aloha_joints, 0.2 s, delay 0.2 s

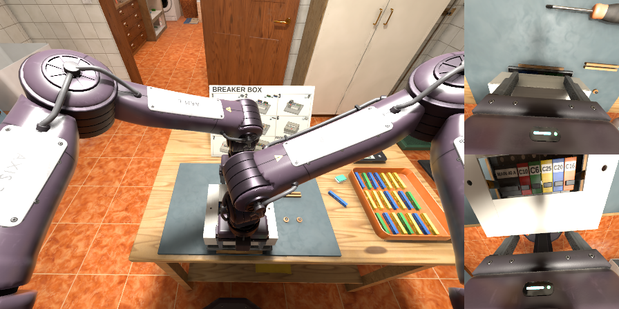R joints 106 14 -114 123 -65 4 17, 306 -21 110, -4 1 -100, 0 -100 -1, 95. L joints 105 1 -121 81 -62 19 -9, 496 -20 108, 0 0 -100, 0 -100 0, 95. Torso joints 750. Base. Camera 136 1 649, 67 1 -74, 1 -100 0
[1.838, 0.025, -2.109, 1.420, -1.077, 0.335, -0.160, 0.86, 1.844, 0.241, -1.982, 2.149, -1.127, 0.072, 0.290, 0.87, 0.750, 0.000, 0.000, 0.000]

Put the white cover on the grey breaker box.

[1.782, 0.004, -2.133, 1.401, -1.054, 0.309, -0.163, 0.86, 1.791, 0.221, -2.033, 2.102, -1.098, -0.001, 0.255, 0.86, 0.750, 0.000, 0.000, 0.000]
